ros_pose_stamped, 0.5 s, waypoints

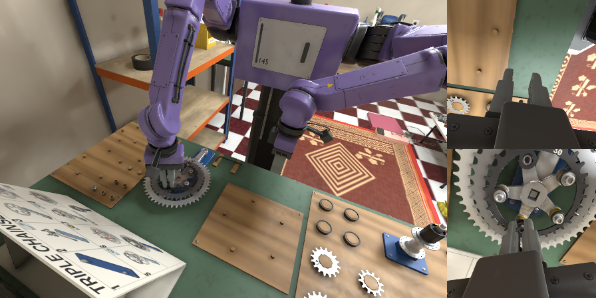R 541 -182 72, 0 -1 -100, -54 84 -1, 9. L 373 87 127, 0 0 -100, -100 -1 0, 24. Base. Camera 840 99 546, -70 -28 -65, -43 90 8
right_pose: {position: {x: 0.5407, y: -0.1817, z: 0.0717}, orientation: {x: 0.283, y: -0.959, z: 0.003, w: 0.000}}
right_gripper: {position: 0.0085}
left_pose: {position: {x: 0.3734, y: 0.0865, z: 0.1273}, orientation: {x: 0.712, y: -0.702, z: 0.001, w: 0.002}}
left_gripper: {position: 0.0241}
base: {forward: 0.0000, left: 0.0000, turn_left: 0.000}

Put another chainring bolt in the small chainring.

right_pose: {position: {x: 0.5408, y: -0.1826, z: 0.0703}, orientation: {x: 0.533, y: -0.846, z: 0.003, w: -0.001}}
right_gripper: {position: 0.0235}
left_pose: {position: {x: 0.3734, y: 0.0868, z: 0.1269}, orientation: {x: 0.712, y: -0.702, z: 0.001, w: 0.002}}
